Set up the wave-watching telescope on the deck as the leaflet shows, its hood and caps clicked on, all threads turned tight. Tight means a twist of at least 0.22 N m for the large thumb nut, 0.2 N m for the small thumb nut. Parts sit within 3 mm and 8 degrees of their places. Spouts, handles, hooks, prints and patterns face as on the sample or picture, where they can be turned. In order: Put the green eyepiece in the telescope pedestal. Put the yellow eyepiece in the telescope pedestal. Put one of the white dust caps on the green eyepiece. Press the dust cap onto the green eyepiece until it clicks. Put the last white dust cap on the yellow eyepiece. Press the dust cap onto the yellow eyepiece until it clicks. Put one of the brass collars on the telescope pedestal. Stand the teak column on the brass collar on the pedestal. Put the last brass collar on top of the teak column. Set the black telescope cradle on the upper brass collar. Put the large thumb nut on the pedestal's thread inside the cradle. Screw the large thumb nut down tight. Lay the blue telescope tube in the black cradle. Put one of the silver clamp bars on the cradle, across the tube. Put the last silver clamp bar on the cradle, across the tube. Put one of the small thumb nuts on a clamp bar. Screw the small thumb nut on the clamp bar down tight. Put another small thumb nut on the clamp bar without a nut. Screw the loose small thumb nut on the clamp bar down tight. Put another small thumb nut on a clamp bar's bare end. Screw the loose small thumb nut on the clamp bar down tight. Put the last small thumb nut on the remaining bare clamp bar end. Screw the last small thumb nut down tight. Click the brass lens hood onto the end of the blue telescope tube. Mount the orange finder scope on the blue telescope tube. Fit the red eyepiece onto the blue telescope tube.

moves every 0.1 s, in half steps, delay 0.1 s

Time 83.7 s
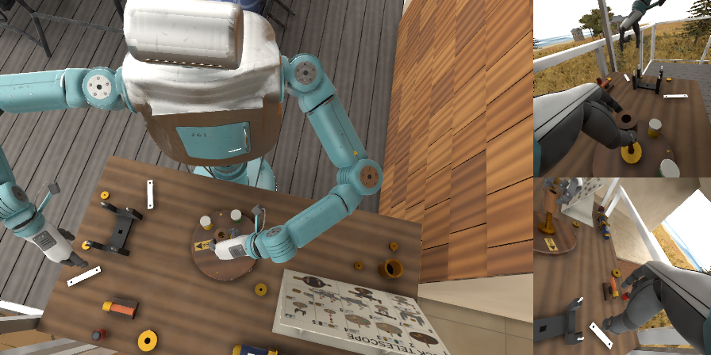C571 R377727275500600500559499419046t515505625i515589625m506543574e328675357 L470741288470584546584500554020t515477624i515429625m506456563e562708321

L500508500
hold
hold
hold
L500520500
L500542500
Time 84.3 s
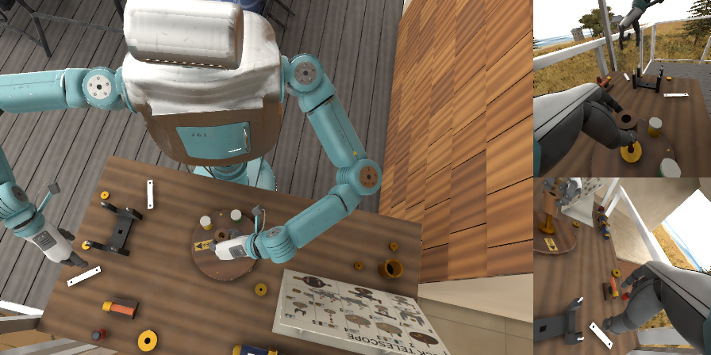C571 R377727275500600500559499419046t515505625i515589625m506543574e328675357 L470742288470584546584500554020t515477624i515429625m506456563e562709322

L500556500
L500558500
L500558500
L500552500e494516505
L500540500499500498500
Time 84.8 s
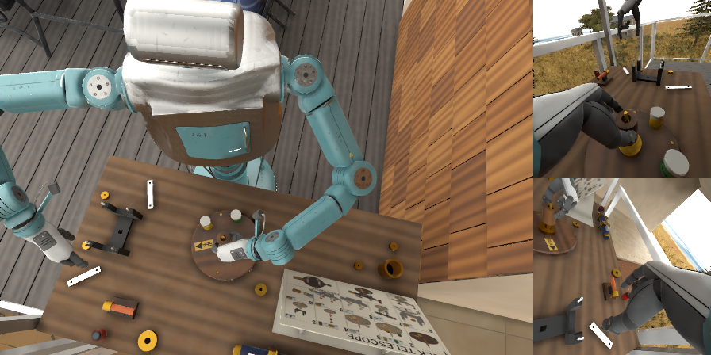C571 R377727275500600500559499419046t515505625i515589625m506543574e328675357 L470755288470584546584500554020t515477624i515429625m506456563e560715324

L500524500
L500512500
hold
hold
hold
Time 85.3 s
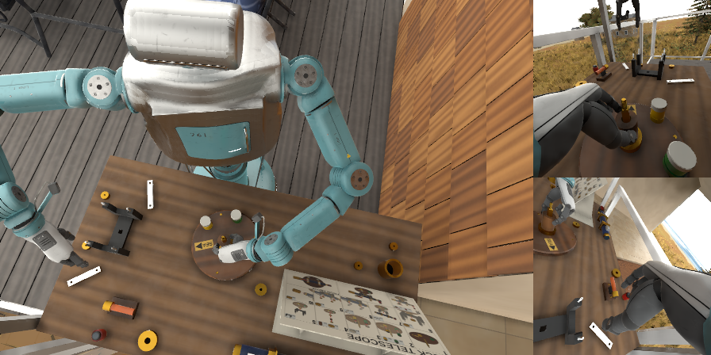C571 R377727275500600500559499419046t515505625i515589625m506543574e328675357 L470761288471584546584500554020t515477624i515429625m506456563e559716324

L500500500t501494499i500506499
L500502500t501500500i500501500
Lt500501500i500499500
L500500500t500501500i501498500
L500498500t499502500i500498500
L500494500t499503500i500497500
